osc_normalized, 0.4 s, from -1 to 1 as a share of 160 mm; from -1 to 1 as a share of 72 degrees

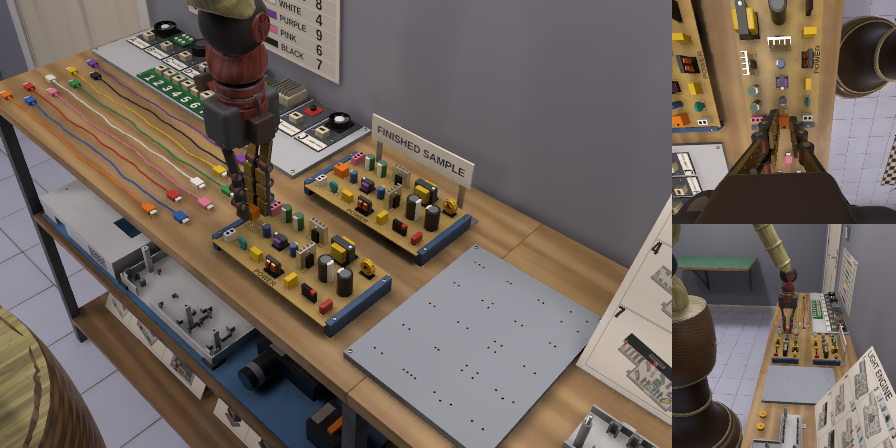R 562 85 54, 0 0 -100, -99 10 0, 15. Camera 45 -475 668, 60 46 -65, 62 -78 1

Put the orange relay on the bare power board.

[0.001, -0.009, -0.015, 0.000, 0.000, 0.000, 1.00]
